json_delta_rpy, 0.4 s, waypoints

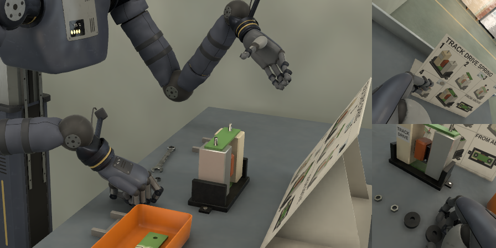R 428 -203 2, -11 32 -94, 95 32 0, 24, tips 17 20 106, 17 74 108, 7 44 74, -10 40 66, -22 39 59. L 577 125 264, 27 -90 -33, -80 -40 44, 96, tips 15 12 123, 21 -106 124, 4 -106 125, -13 -107 122, -28 -104 102. Base. Camera 1103 -1195 585, -46 83 -32, 87 50 3

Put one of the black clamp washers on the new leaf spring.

{"right": {"position": {"x": 0.1, "y": -0.1, "z": -3.1}, "rotation": {"roll": -0.1, "pitch": 0.0, "yaw": -0.1}, "grip": 0.20, "thumb": {"thumb_x": 0.0, "thumb_y": 4.0, "thumb_z": 0.0}, "index": {"index_x": 0.0, "index_y": -5.0, "index_z": 0.0}, "middle": {"middle_x": 0.0, "middle_y": 0.0, "middle_z": 0.1}, "ring": {"ring_x": -0.1, "ring_y": 0.1, "ring_z": 0.2}, "little": {"little_x": 0.2, "little_y": 0.1, "little_z": 0.0}}, "left": {"position": {"x": 0.1, "y": 0.1, "z": -0.1}}, "base": {"forward": -0.1, "left": 0.0, "turn_left": 0.0}}
